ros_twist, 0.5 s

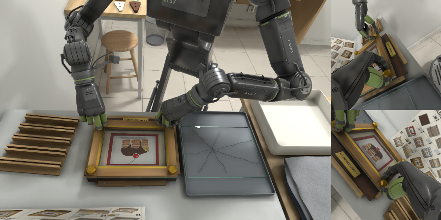R 466 -123 856, -1 -1 -100, 69 73 -1, 17, tips 15 31 124, 24 62 125, 6 63 125, -10 40 64, -21 39 58. L 365 88 857, 0 -1 -100, -45 89 -1, 20, tips 15 -32 124, 24 -67 126, 6 -67 125, -10 -40 66, -21 -39 60. Base. Camera 828 210 1452, -64 -20 -75, -39 92 9

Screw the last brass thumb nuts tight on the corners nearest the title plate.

right_twist: {linear: {x: -0.001, y: 0.001, z: -0.001}, angular: {x: 0.00, y: -0.01, z: -1.53}}
right_gripper: {position: 0.000}
right_thumb: {thumb_x: 0.006, thumb_y: 0.027, thumb_z: -0.016}
right_index: {index_x: 0.000, index_y: -0.015, index_z: -0.005}
right_middle: {middle_x: -0.001, middle_y: -0.015, middle_z: -0.008}
right_ring: {ring_x: 0.000, ring_y: 0.000, ring_z: -0.007}
right_little: {little_x: -0.001, little_y: 0.000, little_z: -0.006}
left_twist: {linear: {x: 0.003, y: 0.000, z: 0.002}, angular: {x: -0.01, y: -0.01, z: -1.53}}
left_gripper: {position: 0.001}
left_thumb: {thumb_x: 0.004, thumb_y: -0.057, thumb_z: -0.027}
left_index: {index_x: -0.004, index_y: 0.031, index_z: -0.011}
left_middle: {middle_x: -0.002, middle_y: 0.028, middle_z: -0.013}
left_ring: {ring_x: 0.000, ring_y: 0.000, ring_z: -0.011}
left_little: {little_x: 0.001, little_y: 0.000, little_z: -0.009}
cmd_vel: {linear: {x: 0.000, y: 0.000}, angular: {z: 0.000}}
